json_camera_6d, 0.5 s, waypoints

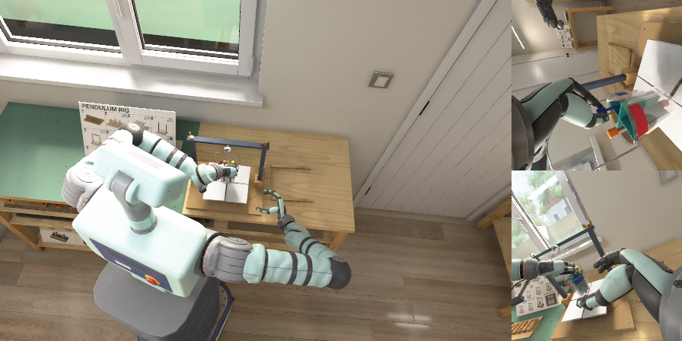R 26 117 1405, -90 -22 37, 38 -82 43, 60, tips 13 3 105, 20 76 105, 5 75 105. L -104 -12 1510, 0 -29 96, -100 -8 -3, 4, tips 12 -27 104, 13 -49 105, 6 -37 60. Base. Camera 1486, 7 -53 -84
{"right": {"position": [0.026, 0.117, 1.405], "rotation": [-0.205, -0.532, -0.822, 0.382, -0.816, 0.433], "gripper": 0.060, "thumb": [0.013, 0.003, 0.105], "index": [0.020, 0.076, 0.105], "middle": [0.005, 0.075, 0.105]}, "left": {"position": [-0.104, -0.012, 1.510], "rotation": [-0.086, 0.952, 0.293, -0.996, -0.082, -0.026], "gripper": 0.004, "thumb": [0.012, -0.027, 0.104], "index": [0.013, -0.049, 0.105], "middle": [0.006, -0.037, 0.060]}, "base": [0.000, 0.000, 0.000]}

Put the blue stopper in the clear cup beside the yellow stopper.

{"right": {"position": [0.025, 0.117, 1.405], "rotation": [-0.201, -0.533, -0.822, 0.382, -0.815, 0.436], "gripper": 0.059, "thumb": [0.013, 0.003, 0.105], "index": [0.020, 0.076, 0.105], "middle": [0.006, 0.075, 0.105]}, "left": {"position": [-0.105, -0.010, 1.515], "rotation": [-0.085, 0.950, 0.301, -0.996, -0.081, -0.025], "gripper": 0.000, "thumb": [0.013, -0.030, 0.104], "index": [0.013, -0.047, 0.104], "middle": [0.006, -0.037, 0.059]}, "base": [0.000, 0.000, 0.000]}
